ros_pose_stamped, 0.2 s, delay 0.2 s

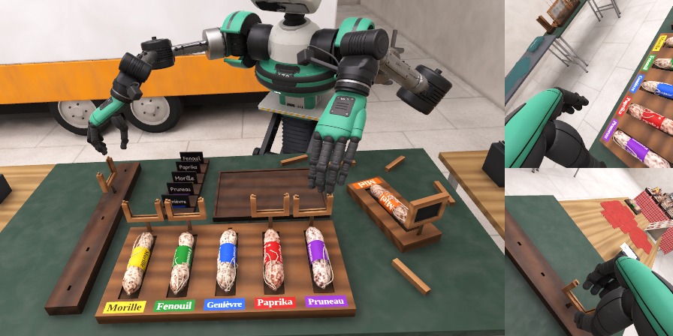R 650 -261 1016, 1 -1 -100, 78 -63 1, 34, tips 15 22 124, 21 71 126, 4 71 125, -13 72 122, -27 74 110. L 627 319 1110, 0 0 -100, -100 0 0, 96, tips 15 12 123, 21 -106 124, 4 -106 125, -13 -107 122, -28 -104 102. Base. Camera 1148 475 1485, -70 -43 -57, -49 87 -5
right_pose: {position: {x: 0.6496, y: -0.2612, z: 1.0164}, orientation: {x: 0.901, y: 0.433, z: 0.003, w: 0.006}}
right_gripper: {position: 0.0339}
right_thumb: {thumb_x: 0.0148, thumb_y: 0.0224, thumb_z: 0.1243}
right_index: {index_x: 0.0210, index_y: 0.0714, index_z: 0.1256}
right_middle: {middle_x: 0.0037, middle_y: 0.0711, middle_z: 0.1252}
right_ring: {ring_x: -0.0129, ring_y: 0.0718, ring_z: 0.1220}
right_little: {little_x: -0.0273, little_y: 0.0738, little_z: 0.1096}
left_pose: {position: {x: 0.6266, y: 0.3191, z: 1.1098}, orientation: {x: -0.707, y: 0.707, z: -0.002, w: 0.000}}
left_gripper: {position: 0.0960}
left_thumb: {thumb_x: 0.0151, thumb_y: 0.0120, thumb_z: 0.1231}
left_index: {index_x: 0.0211, index_y: -0.1057, index_z: 0.1242}
left_middle: {middle_x: 0.0040, middle_y: -0.1062, middle_z: 0.1253}
left_ring: {ring_x: -0.0125, ring_y: -0.1069, ring_z: 0.1216}
left_little: {little_x: -0.0281, little_y: -0.1044, little_z: 0.1022}
base: {forward: 0.0000, left: 0.0000, turn_left: 0.000}

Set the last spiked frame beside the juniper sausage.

right_pose: {position: {x: 0.6580, y: -0.3120, z: 0.9797}, orientation: {x: 0.938, y: 0.348, z: 0.000, w: 0.007}}
right_gripper: {position: 0.0340}
right_thumb: {thumb_x: 0.0149, thumb_y: 0.0222, thumb_z: 0.1244}
right_index: {index_x: 0.0210, index_y: 0.0712, index_z: 0.1249}
right_middle: {middle_x: 0.0037, middle_y: 0.0712, middle_z: 0.1252}
right_ring: {ring_x: -0.0128, ring_y: 0.0719, ring_z: 0.1219}
right_little: {little_x: -0.0272, little_y: 0.0740, little_z: 0.1095}
left_pose: {position: {x: 0.6268, y: 0.3193, z: 1.1097}, orientation: {x: -0.707, y: 0.707, z: -0.002, w: 0.000}}
base: {forward: -0.0001, left: 0.0000, turn_left: 0.000}
